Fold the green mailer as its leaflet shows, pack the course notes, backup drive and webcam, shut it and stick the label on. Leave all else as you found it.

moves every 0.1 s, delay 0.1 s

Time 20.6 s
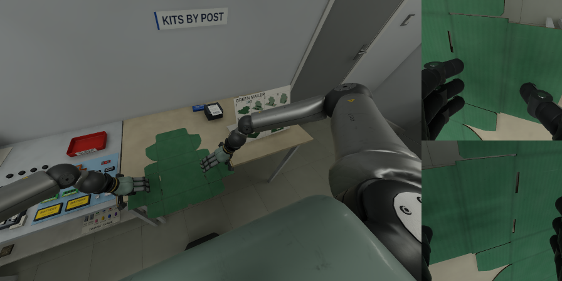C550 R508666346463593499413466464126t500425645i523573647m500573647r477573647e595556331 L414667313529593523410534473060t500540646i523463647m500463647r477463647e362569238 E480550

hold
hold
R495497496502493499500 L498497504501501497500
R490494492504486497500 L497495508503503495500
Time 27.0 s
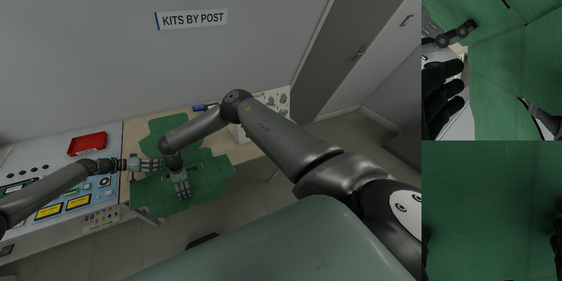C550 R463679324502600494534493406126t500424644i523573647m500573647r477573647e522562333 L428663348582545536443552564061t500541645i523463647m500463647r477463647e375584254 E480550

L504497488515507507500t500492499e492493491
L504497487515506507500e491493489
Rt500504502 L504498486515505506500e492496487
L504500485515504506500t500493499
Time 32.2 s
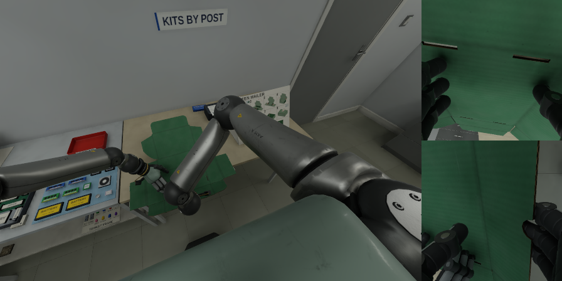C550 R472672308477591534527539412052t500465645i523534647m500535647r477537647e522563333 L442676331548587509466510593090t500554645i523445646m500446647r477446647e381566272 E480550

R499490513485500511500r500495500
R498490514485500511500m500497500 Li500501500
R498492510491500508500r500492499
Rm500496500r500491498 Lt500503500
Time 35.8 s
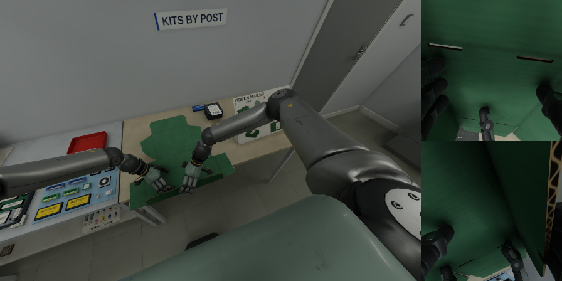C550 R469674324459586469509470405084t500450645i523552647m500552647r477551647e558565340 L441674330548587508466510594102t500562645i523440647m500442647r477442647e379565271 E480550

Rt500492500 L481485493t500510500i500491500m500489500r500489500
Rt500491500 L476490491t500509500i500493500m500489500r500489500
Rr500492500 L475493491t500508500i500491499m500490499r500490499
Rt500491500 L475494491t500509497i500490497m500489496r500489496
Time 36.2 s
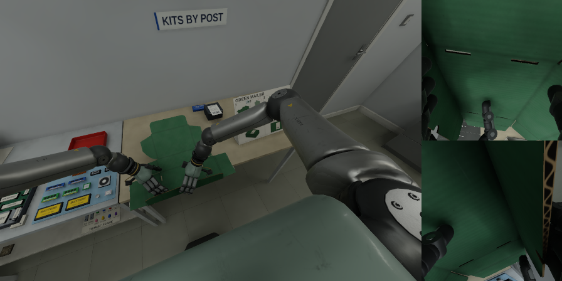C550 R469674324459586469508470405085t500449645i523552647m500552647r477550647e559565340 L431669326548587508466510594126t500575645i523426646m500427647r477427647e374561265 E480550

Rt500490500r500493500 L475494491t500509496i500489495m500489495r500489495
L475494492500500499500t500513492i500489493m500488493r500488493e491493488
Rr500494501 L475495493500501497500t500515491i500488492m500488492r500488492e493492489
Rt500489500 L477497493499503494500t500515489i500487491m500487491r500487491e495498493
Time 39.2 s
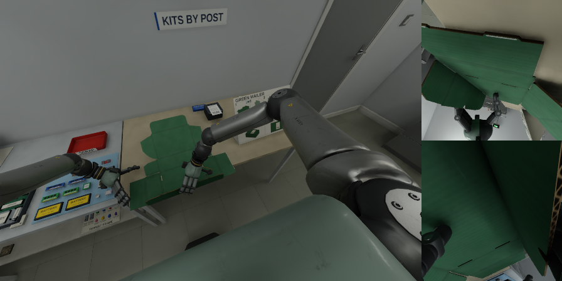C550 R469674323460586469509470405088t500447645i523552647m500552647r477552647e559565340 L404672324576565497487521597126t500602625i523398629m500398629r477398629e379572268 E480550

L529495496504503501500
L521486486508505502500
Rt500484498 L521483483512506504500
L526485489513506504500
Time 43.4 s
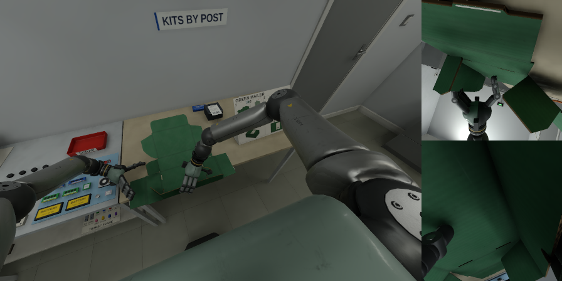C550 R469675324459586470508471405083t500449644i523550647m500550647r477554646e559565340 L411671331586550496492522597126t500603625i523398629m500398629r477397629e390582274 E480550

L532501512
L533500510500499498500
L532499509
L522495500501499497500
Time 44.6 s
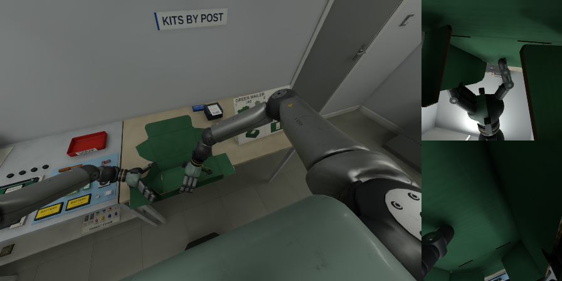C550 R469675324459586470508471405083t500450644i523550647m500550647r477554646e559565339 L434668326590543511486502599126t500603624i523398629m500398629r477397629e373580256 E480550

L503500496502499500500
hold
hold
L506500500500496500500
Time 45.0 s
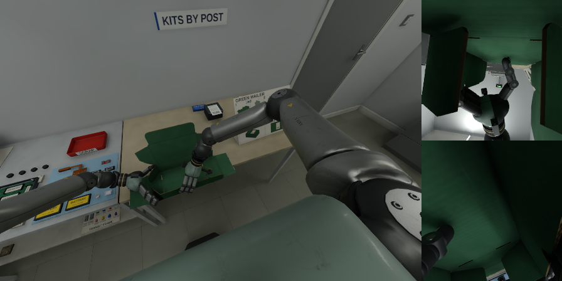C550 R469675324459586470508471405083t500449645i523550647m500550647r477554646e559565339 L435668324590542514484500599126t500603624i523398629m500398629r477397629e372580254 E480550

L510500501500490499500
L511500502500488499500
L510499503500488499500
L506499503500492499500
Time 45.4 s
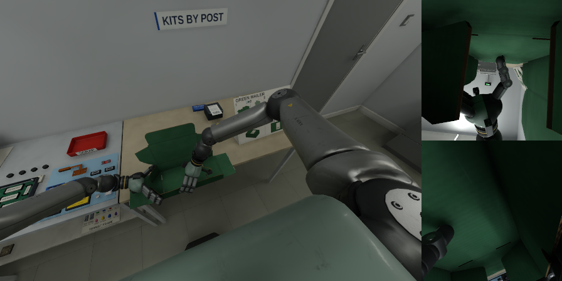C550 R469675324459586470508471405083t500449645i523550647m500550647r477554646e559565340 L438668326587541527471500596126t500603624i523398629m500398629r477397629e370583246 E480550

L503500501
Lt500498502
hold
hold
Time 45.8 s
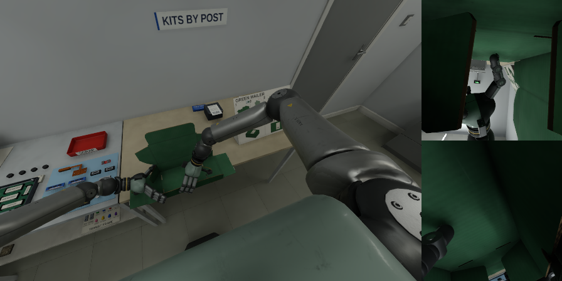C550 R469675324459586470508471405083t500449645i523550647m500550647r477554646e559565340 L439668326586540531466500594126t500603624i523398629m500398629r477398629e370584245 E480550

Lt500499501i500502501m500502501r500502501
Li500506504m500506504r500506504
Li500509505m500510505r500510505
Lt500499500i500511507m500511507r500511507
Lt500498502i500499500m500499500r500498499
Lt500495504i500498499m500497499r500496498
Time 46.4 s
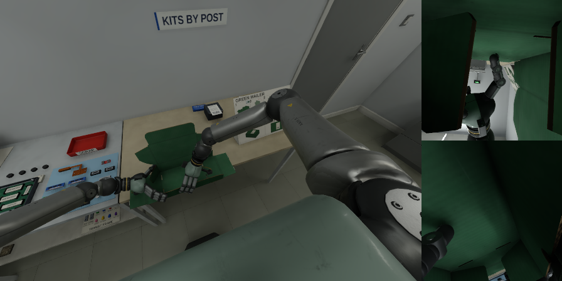C550 R469675324459586470508471405083t500450645i523550647m500550647r477554646e559565340 L439668326586540531466500594126t500602625i523407635m500407634r477407635e370584245 E480550

hold
L501500501t500494505i500501500m500502501r500501500
L500500502
L500500502t500496504
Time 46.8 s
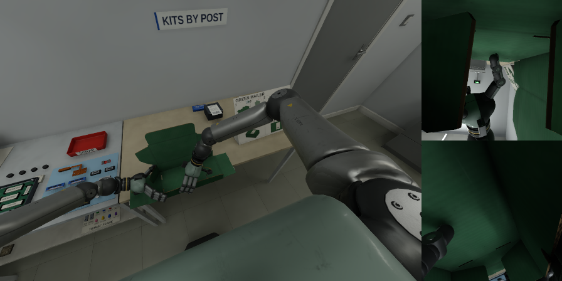C550 R469675324459586470508471405083t500450645i523550647m500550647r477554646e559565340 L439667326586540531466500594126t500600626i523406634m500405633r477405633e370584246 E480550

L500500503
L501500502i500501501m500502502
Lm500503502r500501501
Lm500504503
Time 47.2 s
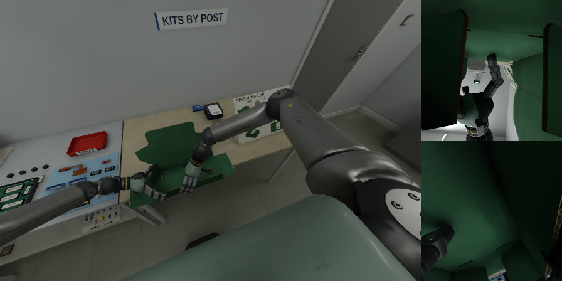C550 R469675324459586470508471405083t500450645i523550647m500550647r477553646e559565340 L438667327586540531466500594126t500600627i523407634m500405633r477406634e370584246 E480550

hold
hold
R507499492t500492500i500505500m500505500r500502500 Lm500503502
R511488488t500475497i500523497m500523497r500520497
R513479492t500459488i500536491m500536491r500535491
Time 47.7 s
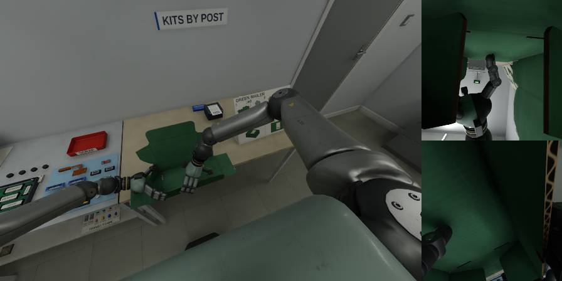C550 R471672322460586468508468405097t500442645i523556647m500556647r477557646e562564339 L439668327586540531466500594126t500599628i523407635m500405633r477406634e370583245 E480550

R515474497t500459483i500538487m500537488r500537488 Li500501500m500504503
R516474499i500526488m500526488r500526489e516481500
R516475500i500517491m500517491r500516491 Lm500505503
R516475501t500493495m500509494
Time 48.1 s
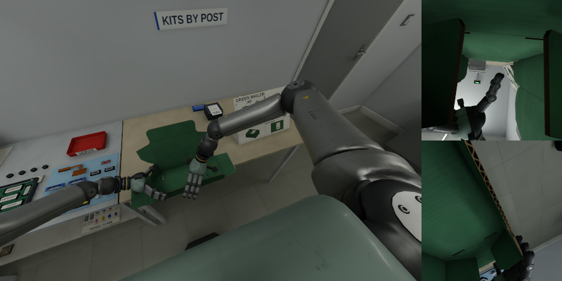C550 R478661322460586467507467406126t500404631i523596633m500596633r477596633e569556339 L439668327586541531467500594126t500599628i523408635m500406634r477406634e370584246 E480550

R517477502 Lr500501500
R520485505i500501499
R524494508 Lt500497503i500501501m500505503
R524503510 Lt500496503i500502501r500501501
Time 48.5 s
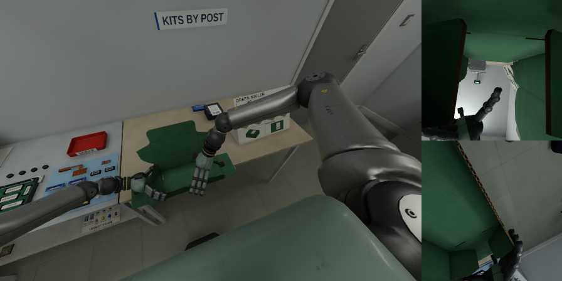C550 R486655324461586467508467406126t500400628i523599631m500598631r477598631e579552337 L439668327586541530467500594126t500599628i523408635m500406634r477407634e370584246 E480550

R524510510 Lt500495503m500506503r500502501
R523514511e509503498 Lt500494504i500503502m500507504r500503502
R523514512500499501500 Li500503502m500507504r500503502
R521511513502498504500e516509494 Lt500495504i500503502m500507504r500503502
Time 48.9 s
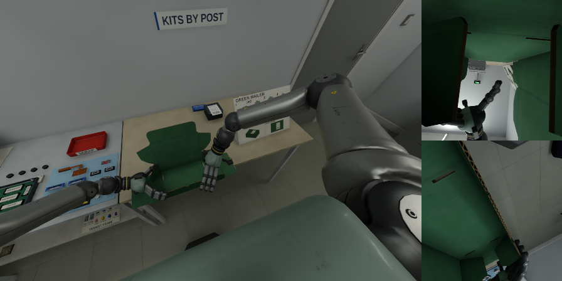C550 R496660329460585466508467406126t500400628i523599631m500598631r477598631e584552335 L439668327586541531467500594126t500596630i523411637m500409635r477409636e370583245 E480550

R520509514503498506500e522513490 Lt500494504i500503501m500508504r500503501
R518506514504498508500 Lt500493505i500504502r500503502
R515504513504498509500 Lt500493505m500507504r500503501
R512503512504497509500 Li500504502
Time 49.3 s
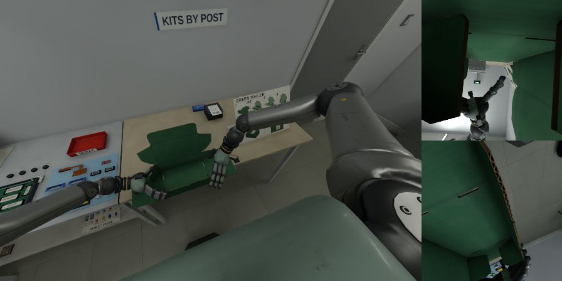C550 R504664336451581469516474405126t500400628i523599631m500598631r477598631e593557331 L439668327586541531466500594126t500593632i523414638m500412637r477413638e370584246 E480550

R511503512504497509500 Lt500494504i500505502r500503501
R512503513504497509500 Lt500494504i500505503m500506503r500503501
R513503512504497509500 Lt500493504i500505503m500506503
R512503512504498509500 Lt500493504i500506503m500506503r500503501
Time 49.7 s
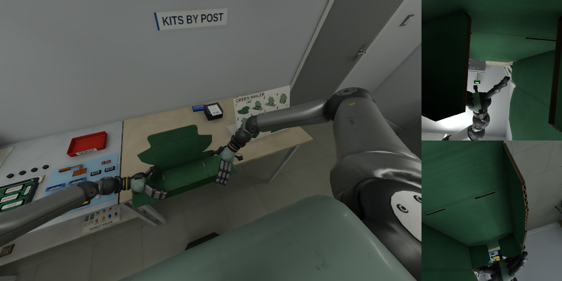C550 R509665342442576471523482404126t500400628i523599631m500598631r477598631e599559328 L439668327586541531466500594126t500591634i523416639m500414638r477416639e370584246 E480550

R511502512504498509500 Lt500493504i500507503m500506503r500503502
R512502513504497509500 Li500508503m500506503
R512503512504497508500 Lt500493504i500508504m500506503r500502502
R512503512504497508500 Li500508504r500503502
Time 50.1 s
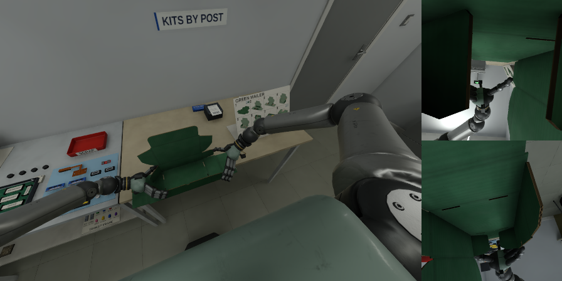C550 R513666348433569473529491405126t500401628i523599631m500598631r477598631e602561325 L439668327586541531466500594126t500590634i523417640m500416639r477418640e370584246 E480550

R512503512504497509500 Lt500492505i500509504r500504502
R512503513504497509500 Li500509504r500505502
R511502511503498508500 Li500510504m500505503
R507501506502499505500 Lt500493504i500510505r500505502
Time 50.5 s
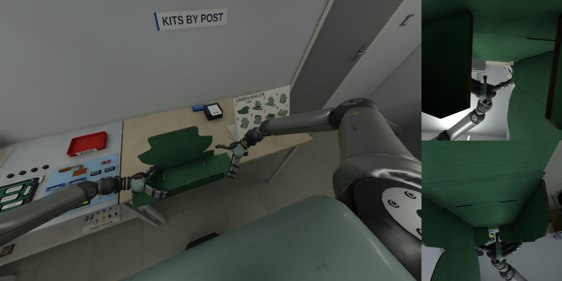C550 R518668353426562474533499406126t500401628i523599631m500598631r477598631e604565324 L439668327586541531466500594126t500590635i523418640m500417640r477419641e370584246 E480550

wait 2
Li500510504m500504502r500505503
R500499500 Lm500503502
R500499500 Lm500502501
R489503498499500503500t500504504i500497502m500496503r500497502 Lt500497502i500504502m500501501r500502501
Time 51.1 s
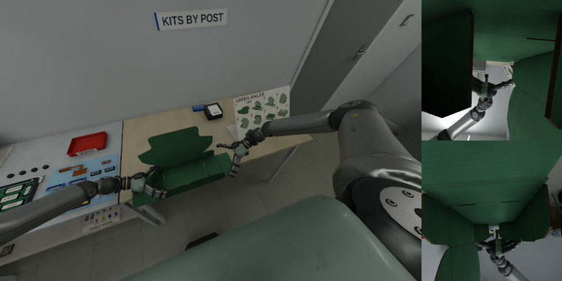C550 R518668353426562474533500406126t500401628i523599631m500598631r477598631e604565324 L439668327586541530467500594126t500590635i523418641m500417640r477420642e370584246 E480550

R471509495497500509500t500508507i500493504m500492505r500493504 Lt500499500i500499500m500501500r500500499
R468511493497500509500t500511508i500490506m500489507r500490506 Lt500501500m500500499r500499499
R483505496498500505500t500512509i500488507m500489507r500488507 Lt500501499i500499499m500499499r500499499
Rt500512508i500489507m500490506r500489507
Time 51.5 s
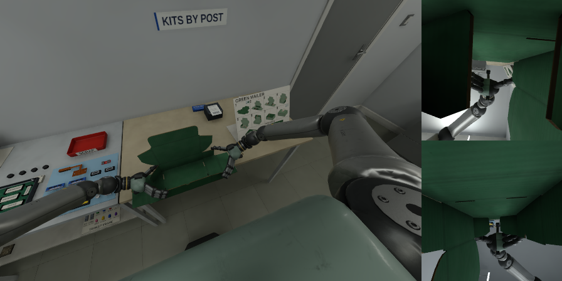C550 R508671351420553471534500406126t500409635i523589637m500589637r477589637e599573325 L439668327586541530467500594126t500592633i523416640m500415639r477417640e370584246 E480550

Rt500498499i500490507m500499500r500489507 Li500501500
Ri500490507r500490507 Lt500498501m500501501
R500500499i500489506r500490506 Lm500502501
Ri500488504r500503498 Lt500497502i500502501r500502501
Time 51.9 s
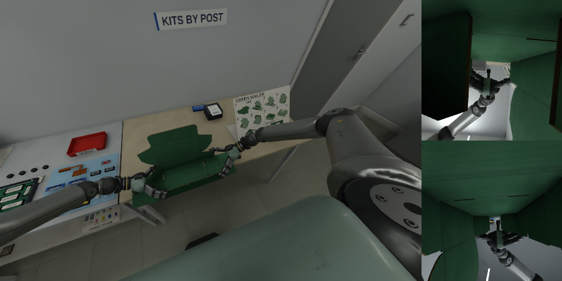C550 R508671351420553471533500406126t500409635i523578645m500587638r477579644e599573325 L439668327586541530467500594126t500593632i523416639m500414639r477417640e370584246 E480550

Rt500499499i500488502
Rt500503502i500497501m500501499r500499500 Lt500497502m500502501
Rt500511507i500498502m500497502r500491505 Lt500496503i500502501r500502501
Rt500519510i500494503m500493504r500486507 Lm500503501r500503501
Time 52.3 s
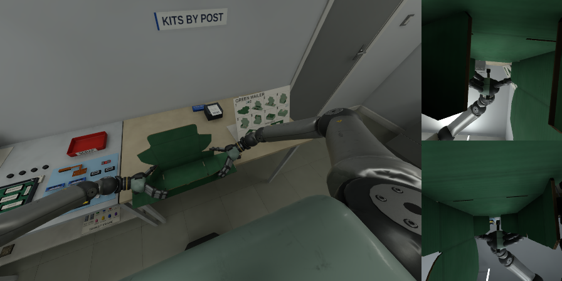C550 R508671351420553471533500406126t500410636i523572646m500588637r477579644e599573325 L439668327586541531466500594126t500593632i523416640m500415639r477417640e370584246 E480550

Rt500523510i500487504m500490505r500485506 Li500502501
Rt500516507i500486504 Lt500496503
Rt500513505i500486502m500492504r500487504 Li500502501m500502501
Rt500510504m500493504r500487504 Lt500496502i500502501m500501501
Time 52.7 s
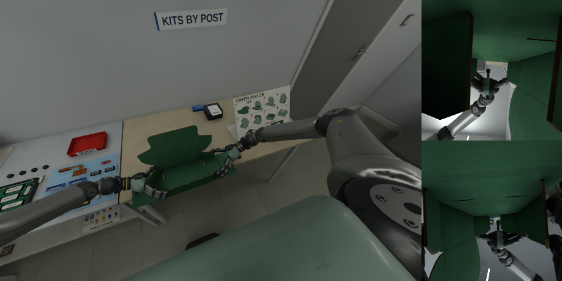C550 R508671351420553472533500406126t500427644i523561650m500579642r477569648e599573325 L439668327586541531466500594126t500592633i523417640m500416639r477419640e370584246 E480550

Rt500514505i500490499m500490506r500484502 Lt500496502
Rt500516505i500490497m500487506r500482499
Rt500515505m500488505r500483499
Rt500508502i500497498m500493503r500490499
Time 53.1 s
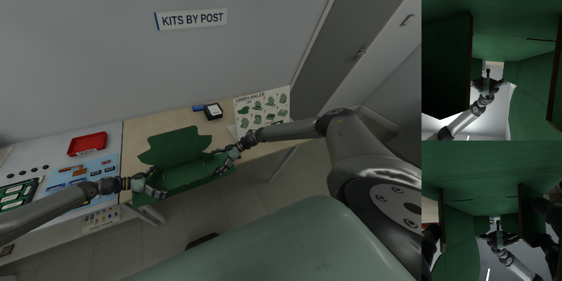C550 R508671351420553472533500406112t500438649i523547649m500567648r477554650e599573325 L439668327586541531466500594126t500591634i523417640m500416639r477419640e370584246 E480550

Rt500503499m500497500r500496499
R494499497t500497497i500503499m500501499r500499499
R485499494t500495496i500503499m500502497r500501498 Lr500501500
R477499491t500498497i500500499m500500498r500499499
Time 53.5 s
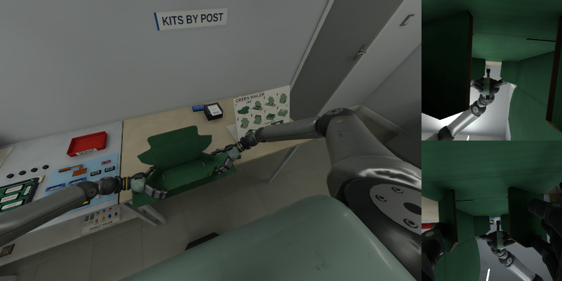C550 R507671351420553472533500406105t500440649i523547647m500563649r477551648e598573325 L438668327586541531466500594126t500591633i523417640m500416639r477418640e370584245 E480550

R472499489t500501498i500498500m500498499r500497500
R471499488t500505499i500496500m500496499r500494500 Lt500496503r500502501
R471499488t500506500i500496500r500492500e486502507
R469498487e484503508 Lt500502499i500498499m500498500r500493497
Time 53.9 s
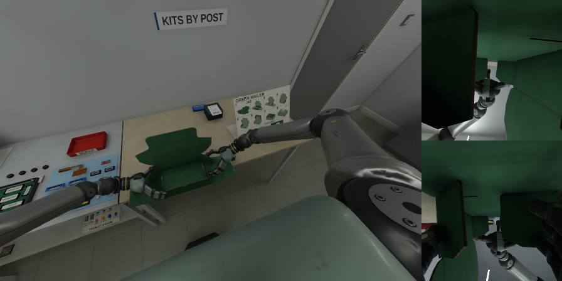C550 R498671348420553472533500406105t500438645i523545647m500560647r477557646e594574327 L437668327586541531466500594126t500593632i523416640m500413637r477418639e369583245 E480550

R465498486t500504501r500489502 Lt500500501i500499500m500500501r500494498
R468498488t500503500i500501500m500501500r500486502 Lm500503502
Rt500503500r500483503
R484497496i500501500 Lm500506504
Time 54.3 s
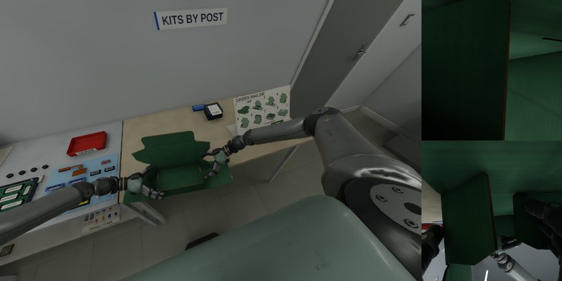C550 R488670344420552469536500407102t500440645i523544647m500560647r477560645e590575330 L437667327587540530467500594126t500599628i523413638m500409635r477412637e370583246 E480550

Rt500501500i500513500m500497500r500496502 Lt500495504i500502501
Rt500497500i500516500m500500499r500508501 Li500502501r500501500
Rr500511501 Lt500497502
Rm500502500r500511500
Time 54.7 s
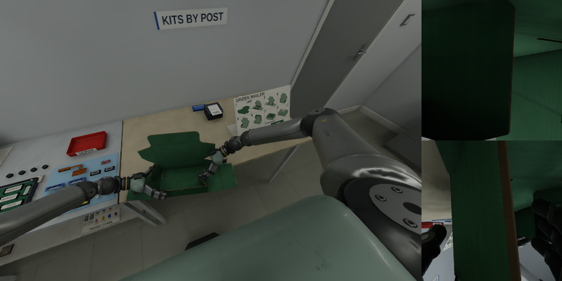C550 R486670344420552471533500406103t500439645i523557647m500559646r477556647e590576329 L438668326586541530467500594126t500597630i523414639m500409636r477413638e370583245 E480550

Rm500501500r500509499
Li500502501
Lt500498501
Rr500503499
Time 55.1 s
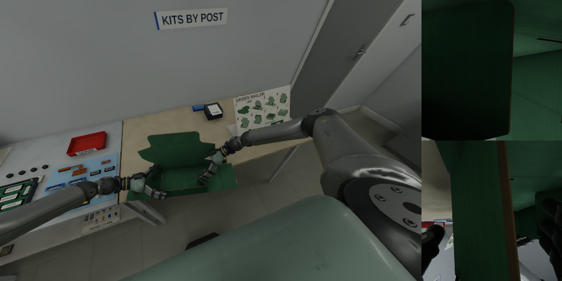C550 R487670344419552472533500406104t500438645i523559647m500560647r477562647e590576329 L439668326586541530467500594126t500597629i523415639m500409636r477413637e370583245 E480550

Rr500502499
R502499497t500498500i500503500m500502500r500503499
R513499496501501499500t500495500i500506500m500506500r500507499 Li500502501
R524499496501502499500t500492500i500509500m500509500r500511499
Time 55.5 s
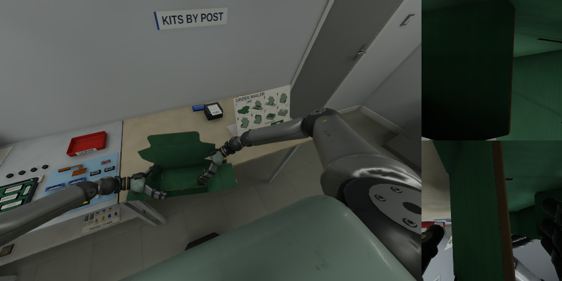C550 R487670344419552472533500406106t500437645i523561647m500561647r477564646e592575328 L439668326586541530467500594126t500598629i523415639m500410636r477413637e370583245 E480550

R529499497500503499500t500490500i500508500m500507501r500514498 Lt500498502i500500501m500503502
R527498498500503500500t500491500i500511499m500511499r500511498 Li500499500m500502501r500501501
R524499497500504500500t500489497i500511497m500511497r500507498
R522499496500505500500t500490496i500512495m500512495r500505497 Lt500497503m500501501r500502501
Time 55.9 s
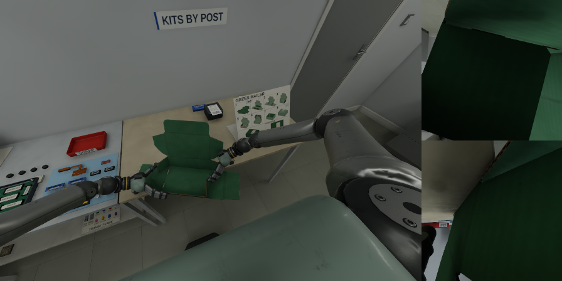C550 R499670343418553476528500404126t500426645i523573646m500573646r477579644e601573324 L439667327586541530467500594126t500596630i523415640m500412638r477412637e370583246 E480550

R521498495500506500500t500487493i500511494m500512493r500507495 Lt500496503i500501500r500501501
R519498495501506500500t500485491i500511492m500512492r500509493 Lt500498502
R512499494501505500500t500485490i500514490m500512492r500511492 Li500493495m500495496r500495497
R506499493500505500500t500486489i500519485m500513492r500512492 Lm500495496
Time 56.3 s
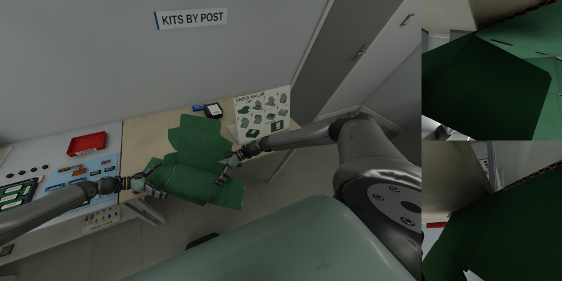C550 R507670341417553483520500402126t500413638i523586639m500587639r477587639e609572318 L439668327586541530467500594126t500594633i523416640m500413638r477413638e370583246 E480550

R503499493500506500500t500488489i500522483m500513492r500513492 Lm500496497
R501500493500506500500i500510493r500509494
R501501492500505500500i500505497
R501500493500505500500i500499500
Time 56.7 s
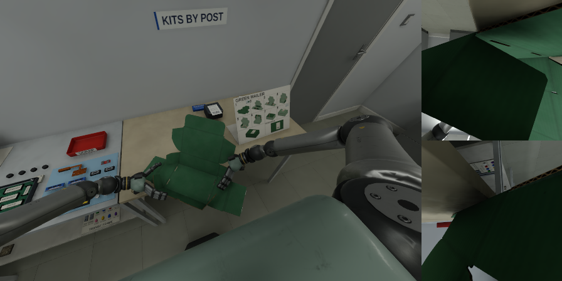C550 R508670339416553490512500401126t500401628i523602629m500601630r477600630e612572315 L439668327586541530467500594126t500594633i523409635m500408635r477409635e370583246 E480550

R499500494500504500500i500499500
R498501494500503500500
R496501494501503500500
R496501495501503499500i500503498
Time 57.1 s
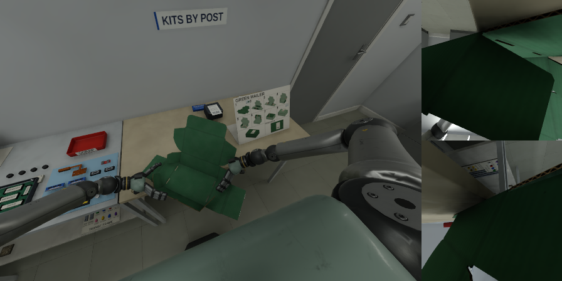C550 R507671336415553495506500400126t500399626i523598631m500601630r477601630e613573314 L439668327586541530467500594126t500594633i523409635m500408634r477409635e370584246 E480550

R497501495500503499500
R497500495500503500500
R496501495500503500500
R496501495500503500500
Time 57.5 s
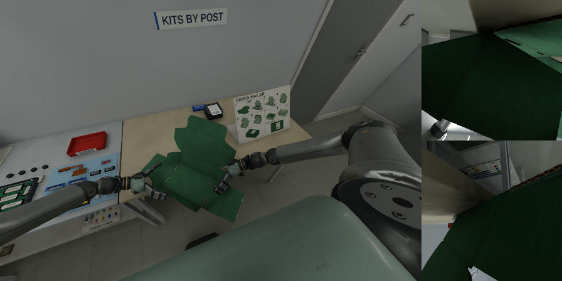C550 R506671335415553499502500400126t500399626i523601629m500601630r477601630e614574313 L439668327586541530467500594126t500594633i523409635m500408634r477409635e370583246 E480550

R495500495500503500500
R495500495500503500500
R495501496501504500500 Lm500501501
R494501496501504500500
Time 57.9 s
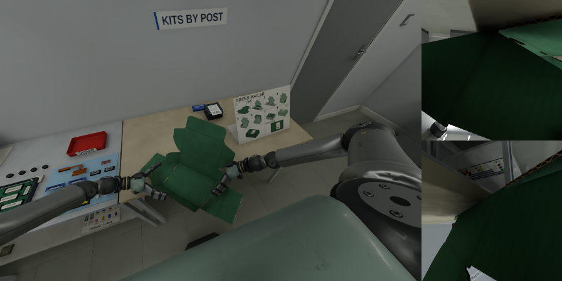C550 R504672333415553503497499400126t500399626i523601629m500601630r477601630e614576312 L439668327586541530467500594126t500594633i523409635m500408634r477409635e370583246 E480550

R494501496500504500500
R494501496500504500500
R492501496500506499500
R489501496501507499500 Lm500502501
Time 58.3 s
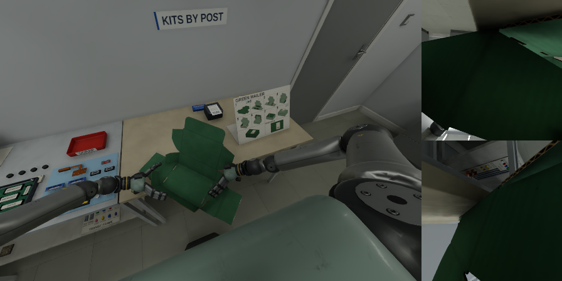C550 R502673332415553508490500400126t500399626i523601629m500601630r477601630e613578312 L439668327586541530467500594126t500594633i523409635m500407634r477409635e370583246 E480550

R488501496501508500500e492508503
R489500497500507500500
R494500504500502500500
R499500511500497500500
